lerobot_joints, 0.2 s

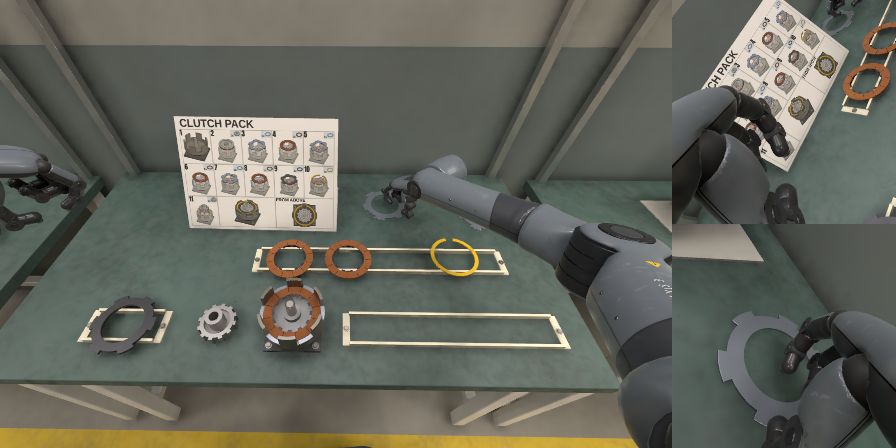R joints 55 44 -66 63 73 -36 4, 729 -233 22, 0 1 -100, 90 43 0, 23, tips 17 19 108, 26 73 109, 6 44 75, -13 40 67. L joints 33 127 -35 116 144 -47 -40, 469 399 313, 0 0 -100, -76 65 0, 12, tips 17 -26 108, 26 -66 109, 6 -44 74, -13 -41 67. Torso joints 738. Base. Camera 129 -6 632, 67 -5 -74, -7 -100 0
{"right_j1.pos": 54.8, "right_j2.pos": 44.5, "right_j3.pos": -66.1, "right_j4.pos": 63.2, "right_j5.pos": 72.9, "right_j6.pos": -35.6, "right_j7.pos": 4.3, "right_grip.pos": 24, "right_thumb_x.pos": 17.4, "right_thumb_y.pos": 19.4, "right_thumb_z.pos": 107.8, "right_index_x.pos": 26.4, "right_index_y.pos": 73.1, "right_index_z.pos": 108.7, "right_middle_x.pos": 5.6, "right_middle_y.pos": 44.0, "right_middle_z.pos": 75.0, "right_ring_x.pos": -13.1, "right_ring_y.pos": 40.2, "right_ring_z.pos": 67.0, "left_j1.pos": 33.3, "left_j2.pos": 126.7, "left_j3.pos": -35.5, "left_j4.pos": 116.4, "left_j5.pos": 144.4, "left_j6.pos": -47.2, "left_j7.pos": -39.9, "left_grip.pos": 13, "left_thumb_x.pos": 17.1, "left_thumb_y.pos": -26.2, "left_thumb_z.pos": 107.6, "left_index_x.pos": 25.7, "left_index_y.pos": -66.5, "left_index_z.pos": 108.7, "left_middle_x.pos": 5.6, "left_middle_y.pos": -44.0, "left_middle_z.pos": 74.5, "left_ring_x.pos": -13.1, "left_ring_y.pos": -40.6, "left_ring_z.pos": 66.8, "t1.pos": 738.2, "forward.pos": 0.0, "left.pos": 0.0, "turn_left.pos": 0.0}

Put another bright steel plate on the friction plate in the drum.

{"right_j1.pos": 54.2, "right_j2.pos": 43.8, "right_j3.pos": -66.0, "right_j4.pos": 61.4, "right_j5.pos": 73.9, "right_j6.pos": -34.8, "right_j7.pos": 2.3, "right_grip.pos": 24, "right_thumb_x.pos": 17.4, "right_thumb_y.pos": 19.1, "right_thumb_z.pos": 107.9, "right_index_x.pos": 26.0, "right_index_y.pos": 73.2, "right_index_z.pos": 108.6, "right_middle_x.pos": 5.6, "right_middle_y.pos": 44.1, "right_middle_z.pos": 75.2, "right_ring_x.pos": -13.1, "right_ring_y.pos": 40.2, "right_ring_z.pos": 67.6, "left_j1.pos": 33.3, "left_j2.pos": 126.7, "left_j3.pos": -35.4, "left_j4.pos": 116.4, "left_j5.pos": 144.3, "left_j6.pos": -47.2, "left_j7.pos": -39.9, "left_grip.pos": 13, "left_thumb_x.pos": 17.0, "left_thumb_y.pos": -26.2, "left_thumb_z.pos": 107.6, "left_index_x.pos": 25.7, "left_index_y.pos": -66.8, "left_index_z.pos": 109.4, "left_middle_x.pos": 5.6, "left_middle_y.pos": -43.7, "left_middle_z.pos": 74.1, "left_ring_x.pos": -13.3, "left_ring_y.pos": -40.7, "left_ring_z.pos": 66.1, "t1.pos": 738.1, "forward.pos": 0.0, "left.pos": 0.0, "turn_left.pos": 0.0}
